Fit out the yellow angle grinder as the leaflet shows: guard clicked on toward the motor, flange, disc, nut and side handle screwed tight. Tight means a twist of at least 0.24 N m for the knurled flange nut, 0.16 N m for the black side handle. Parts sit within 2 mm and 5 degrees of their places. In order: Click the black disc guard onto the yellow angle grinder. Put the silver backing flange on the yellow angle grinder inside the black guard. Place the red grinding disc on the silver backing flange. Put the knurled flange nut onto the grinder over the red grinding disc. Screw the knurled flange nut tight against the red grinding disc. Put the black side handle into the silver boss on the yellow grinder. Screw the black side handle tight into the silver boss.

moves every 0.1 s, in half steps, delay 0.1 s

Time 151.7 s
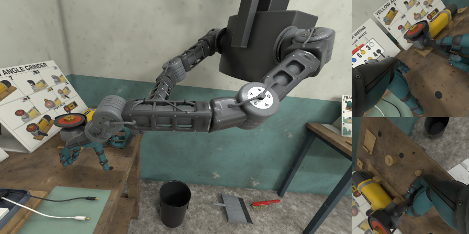C524 R439592391401512502512595529021t515526624i524561626m506564626r490540566e501535461 L440594352500600500598500478096t515512623i521394624m504394625r487393622e552535352

R500502500433508502500i498487495r500500497e459516574
R500504500405510501500t504529489i497485494m499484493r500500497
R499502499387512502500t505533486i497484493m498482492r500500497
R500502500380514500500t505537484i497482493m498481491r500500497
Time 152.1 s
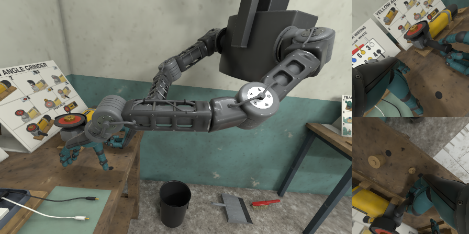C524 R438592391401511502511599487018t514529624i524560625m507563625r490540562e494539474 L440594352500600500598500478096t515512623i521394624m504394625r487393622e552535352

R500500497381514501500t506538483i497481492m499480491r500500497
R499500496387512502500r500501497
R499500496394512503500
R499498499404510502500
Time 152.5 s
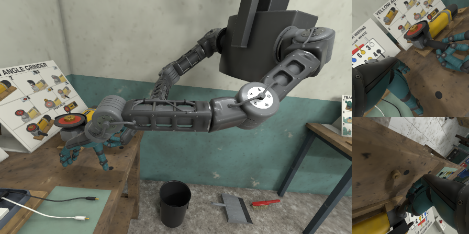C524 R438593391401512502505557418017t515529624i524560625m505562625r490541558e495550494 L440594352500600500598500478096t515512623i521394624m504394625r487393622e552535352

R500498500412510502500t505538482m501482492r500501498e547546519
R500500503415510503500
R500500503416512501500
R500502506416512501500e529516470
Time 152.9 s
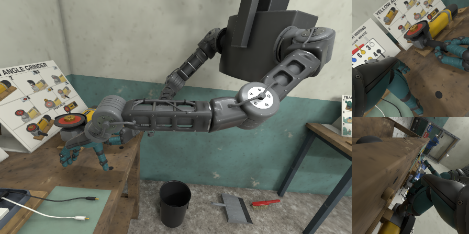C524 R438593390401512501499497400017t515529625i524560625m507562625r490542556e505560499 L440594352500600500598500478096t515512623i521394624m504394625r487393622e552535352

R500502506414514501500
R500502506407514502500
R500504506401516502500
R501504507411514501500
